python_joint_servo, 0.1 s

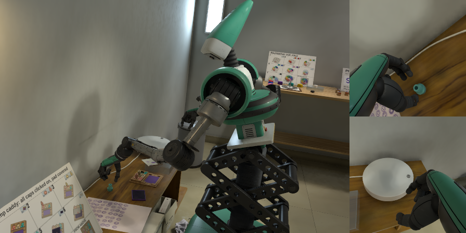R joints -47 44 41 128 -131 34 -131, 391 -417 206, 22 37 -90, 85 -53 -1, 28, tips 15 17 124, 15 77 125, 6 43 74, -10 41 66, -22 39 59. L joints 43 29 -47 85 13 -56 45, 593 150 64, -4 0 -100, -100 1 4, 38, tips 15 -20 125, 24 -73 125, 6 -74 125, -10 -40 66, -22 -39 59. Torso joints 99. Base. Camera -69 1556 831, 25 -93 -27, -95 -29 10
right.servo_j([-0.815, 0.768, 0.716, 2.238, -2.286, 0.596, -2.290])
right.gripper.move(0.028)
right.move_thumb(0.015, 0.017, 0.124)
right.move_index(0.015, 0.077, 0.125)
right.move_middle(0.006, 0.043, 0.074)
right.move_ring(-0.010, 0.041, 0.066)
right.move_little(-0.022, 0.039, 0.059)
left.servo_j([0.749, 0.510, -0.823, 1.484, 0.225, -0.979, 0.789])
left.gripper.move(0.038)
left.move_thumb(0.015, -0.020, 0.125)
left.move_index(0.024, -0.073, 0.125)
left.move_middle(0.006, -0.074, 0.125)
left.move_ring(-0.010, -0.040, 0.066)
left.move_little(-0.022, -0.039, 0.059)
torso.move(0.099)
base.move(0.000, 0.000, 0.000)

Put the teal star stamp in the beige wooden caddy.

right.move_index(0.016, 0.076, 0.125)
right.move_little(-0.021, 0.039, 0.059)
left.servo_j([0.749, 0.499, -0.826, 1.455, 0.219, -0.958, 0.788])
left.gripper.move(0.033)
left.move_thumb(0.015, -0.025, 0.125)
left.move_index(0.023, -0.070, 0.126)
left.move_middle(0.006, -0.071, 0.126)
left.move_ring(-0.010, -0.040, 0.065)
left.move_little(-0.021, -0.040, 0.058)
